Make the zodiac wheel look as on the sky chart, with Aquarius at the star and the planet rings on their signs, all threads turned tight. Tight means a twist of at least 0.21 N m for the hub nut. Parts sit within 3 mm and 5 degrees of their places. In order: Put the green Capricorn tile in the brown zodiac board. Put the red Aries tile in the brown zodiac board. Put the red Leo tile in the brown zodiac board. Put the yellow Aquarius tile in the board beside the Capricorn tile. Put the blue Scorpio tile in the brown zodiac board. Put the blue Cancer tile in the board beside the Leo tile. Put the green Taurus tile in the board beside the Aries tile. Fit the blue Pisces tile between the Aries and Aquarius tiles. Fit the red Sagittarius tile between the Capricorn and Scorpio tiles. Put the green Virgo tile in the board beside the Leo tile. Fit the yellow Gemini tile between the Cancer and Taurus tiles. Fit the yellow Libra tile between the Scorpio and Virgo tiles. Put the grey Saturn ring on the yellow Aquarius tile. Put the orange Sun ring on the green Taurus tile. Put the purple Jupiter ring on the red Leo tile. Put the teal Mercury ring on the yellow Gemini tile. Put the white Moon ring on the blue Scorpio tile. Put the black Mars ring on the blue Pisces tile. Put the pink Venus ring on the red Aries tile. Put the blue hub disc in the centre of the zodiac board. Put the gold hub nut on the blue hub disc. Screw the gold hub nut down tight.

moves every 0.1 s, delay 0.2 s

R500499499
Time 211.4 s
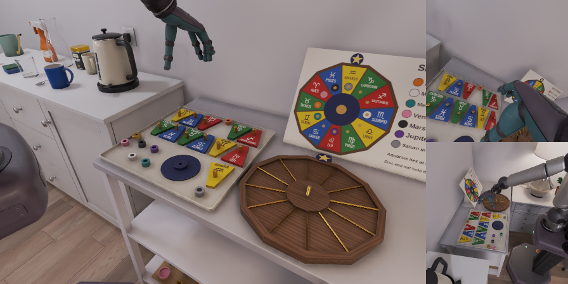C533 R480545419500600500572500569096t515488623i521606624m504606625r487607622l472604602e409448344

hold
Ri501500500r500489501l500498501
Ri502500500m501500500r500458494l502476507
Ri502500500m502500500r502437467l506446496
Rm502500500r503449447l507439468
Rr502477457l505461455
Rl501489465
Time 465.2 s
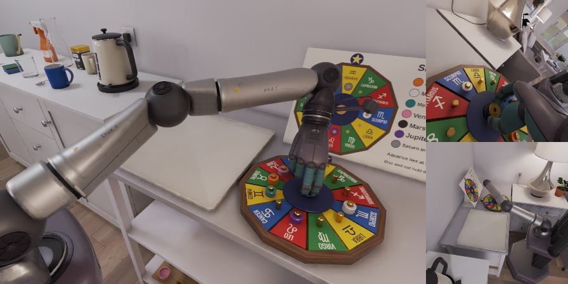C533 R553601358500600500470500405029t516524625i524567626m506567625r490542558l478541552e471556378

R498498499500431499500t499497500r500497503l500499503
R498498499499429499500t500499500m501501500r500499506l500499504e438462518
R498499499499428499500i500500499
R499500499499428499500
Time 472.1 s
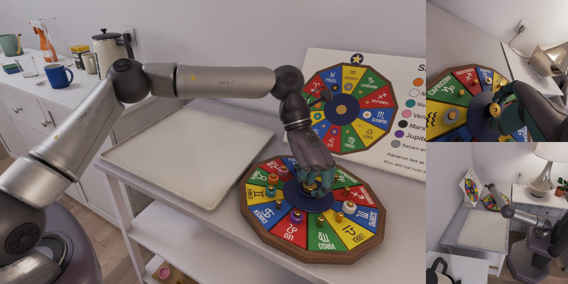C533 R553601359500600501549501413036t515521625i524572626m507571625r490542558l478541553e450548388

R499501498500432499500r500498504l500500502
R499501498500434499500l501500502
R499499500500436498500r500500502e522432404
R499496501500438498500r500500502
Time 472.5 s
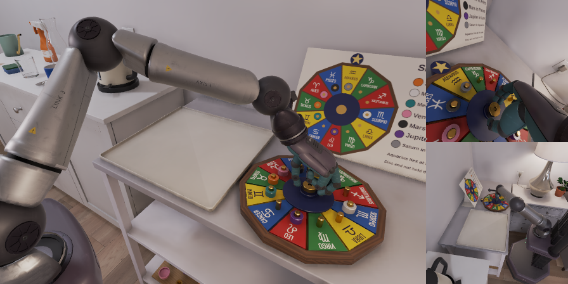C533 R553602358497600501597503477037t515521624i523573625m507573625r490540563l478540557e444519371

R500494501501439497500l500499501
R500493501502437497500e534484422
R501493500502435498500i500499500r500501501
R501494501502433498500l501500501
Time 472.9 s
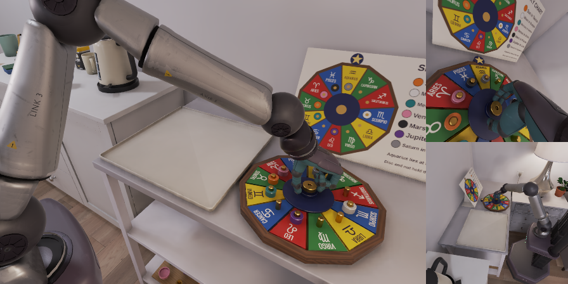C533 R552602358498600498590503543037t515521624i523573625m507573625r490539565l478539559e454506342

R501496500503432499500
R500497499503431500500
R500498498503431500500
R500498497502446500500
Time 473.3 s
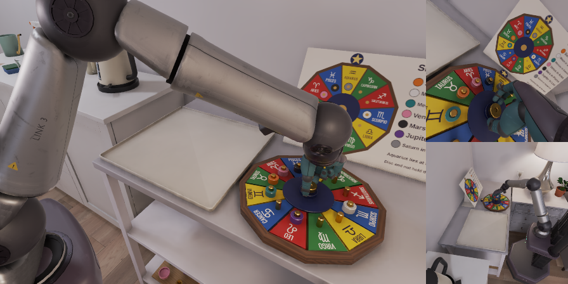C533 R553601359500600498546502589037t515521624i523572625m507573625r490540566l479539560e463509332

R499498497502467501500
R499498498501485501500
hold
hold
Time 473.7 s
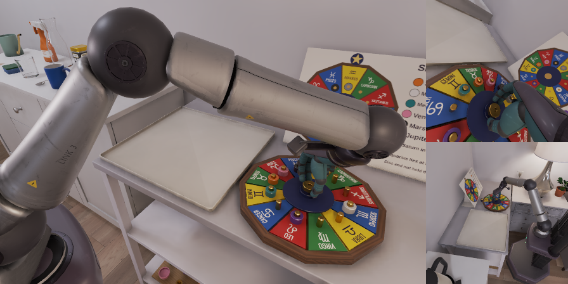C533 R553601358500600500492500600037t515521624i523572625m507573625r490540566l479539560e477519326

hold
Rt500504500i500496500m500495500
R499499500500501500500
Rt500504500i500496500m500495500
